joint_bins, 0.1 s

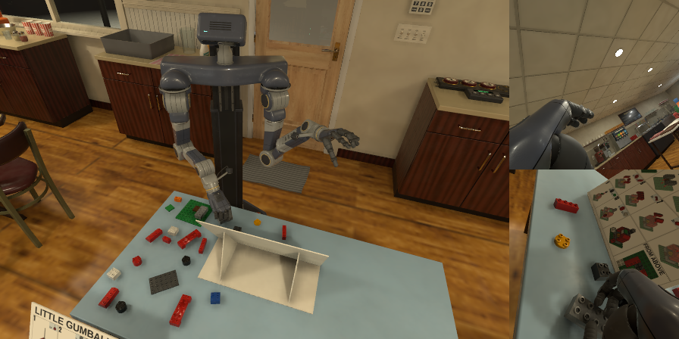R joints -3 -8 -22 109 1 -65 -6, 376 -32 15, 0 0 -100, 87 50 0, 12, tips 18 27 106, 18 66 108, 7 43 74, -10 41 66, -21 39 60. L joints 25 7 17 130 43 -39 -31, 467 390 395, 89 24 -38, -36 -9 -93, 96, tips 15 12 123, 21 -106 124, 4 -106 125, -13 -107 122, -28 -104 102. Torso joints 537. Base. Camera 1244 -9 955, -78 10 -61, 10 99 3

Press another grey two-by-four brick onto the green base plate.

128 128 128 128 128 128 128 21 128 132 128 128 124 128 128 128 128 128 128 128 128 128 128 128 128 128 128 128 128 128 255 128 128 128 128 128 128 128 128 128 128 128 128 128 128 128 128 128 128 128
